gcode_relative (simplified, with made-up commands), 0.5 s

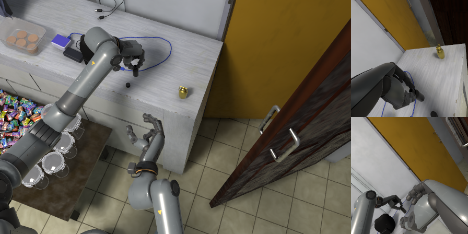R 493 288 1036, -18 96 -21, 98 18 -1, 42, tips 17 18 124, 26 76 124, 6 75 124, -13 40 67. L 586 568 923, 0 1 -100, -98 -17 0, 0, tips 16 -35 123, 24 -57 124, 6 -44 64, -13 -42 57. Camera 393 -96 1904, 22 37 -90, 90 -43 4

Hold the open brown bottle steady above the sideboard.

T1 G91 G1 X0.4 Y0.6 Z-0.1 A0.0 B0.0 C0.0 S42.2
T2 G91 G1 X-32.0 Y-75.8 Z74.7 A-1.5 B-0.8 C-7.3 S0.3
